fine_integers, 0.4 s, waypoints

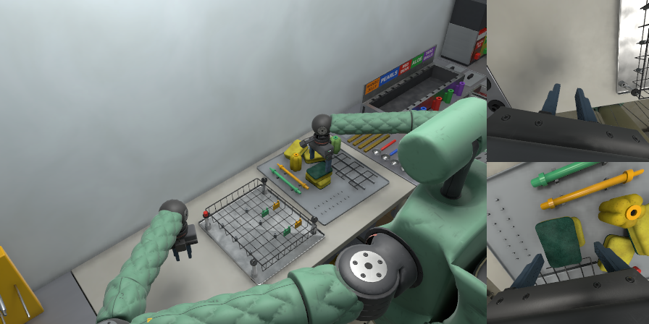R 758 -342 896, 0 0 -100, 99 -11 0, 96. L 651 414 998, 1 0 -100, -41 -91 -1, 30. Base. Camera -216 740 2171, 62 -43 -66, -61 -79 -6
75769,-34199,89614,23406,20932,8,9636,65080,41387,99777,-30676,6540,-71,2967,0,0,0

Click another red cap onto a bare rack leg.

81816,-40604,89920,23968,20320,-31,5256,65150,41352,99742,-30681,6540,-67,2967,-2,1,2
